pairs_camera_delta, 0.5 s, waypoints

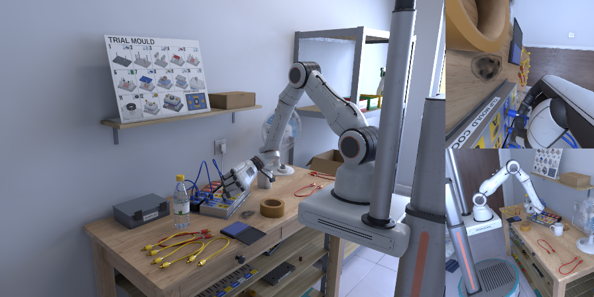R -4 207 1475, -80 52 29, -19 25 -95, 0, tips 25 55 155, 26 78 157, 9 64 89, -14 61 80, -31 59 72. Base. Camera 641, 0 -97 -25

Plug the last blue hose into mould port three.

position x=+1 y=-2 z=+0 rotation rx=-0.5 ry=+0.0 rz=-0.1 grip=+16 thumb thumb_x=-1 thumb_y=-15 thumb_z=+1 index index_x=-2 index_y=+14 index_z=+0 middle middle_x=-1 middle_y=-2 middle_z=+15 ring ring_x=+0 ring_y=-4 ring_z=+13 little little_x=+1 little_y=-3 little_z=+8 | base forward=+0 left=+0 turn_left=+0.0
